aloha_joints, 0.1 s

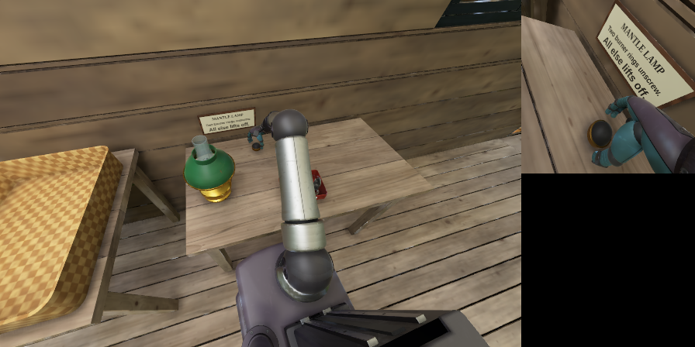R joints 11 62 -4 59 47 40 -74, 744 -64 43, -1 0 -100, 86 50 -1, 73, tips 15 3 125, 23 90 126, 7 91 125, -10 40 66, -21 39 60. Torso joints 591. Base. Head -17 52. Camera 15 131 729, 59 -18 -79, -29 -96 0
[0.186, 1.077, -0.076, 1.034, 0.814, 0.691, -1.289, 0.76, 0.015, 0.003, 0.125, 0.023, 0.090, 0.126, 0.007, 0.091, 0.125, -0.010, 0.040, 0.066, -0.021, 0.039, 0.060, 0.591, 0.000, 0.000, 0.000, -0.296, 0.906]

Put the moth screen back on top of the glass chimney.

[0.194, 1.110, -0.063, 1.032, 0.830, 0.664, -1.320, 0.76, 0.015, 0.002, 0.125, 0.023, 0.091, 0.126, 0.007, 0.092, 0.125, -0.010, 0.040, 0.066, -0.021, 0.039, 0.060, 0.591, 0.000, 0.000, 0.000, -0.295, 0.905]
